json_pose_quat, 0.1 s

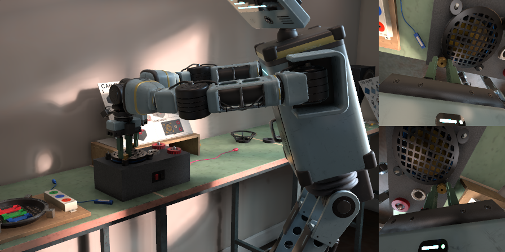R 615 -62 152, 0 2 -100, 98 -17 -1, 22. L 612 85 153, 0 0 -100, -69 -72 0, 22. Base. Camera 304 1543 576, 6 -97 -22, -100 -6 0
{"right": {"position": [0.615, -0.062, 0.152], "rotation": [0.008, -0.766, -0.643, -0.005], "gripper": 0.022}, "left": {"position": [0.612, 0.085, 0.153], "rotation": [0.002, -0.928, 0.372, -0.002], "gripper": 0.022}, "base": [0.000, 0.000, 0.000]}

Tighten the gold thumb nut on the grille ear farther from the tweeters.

{"right": {"position": [0.614, -0.064, 0.151], "rotation": [0.009, -0.865, -0.501, 0.004], "gripper": 0.000}, "left": {"position": [0.612, 0.086, 0.152], "rotation": [0.005, -0.851, 0.526, 0.000], "gripper": 0.000}}
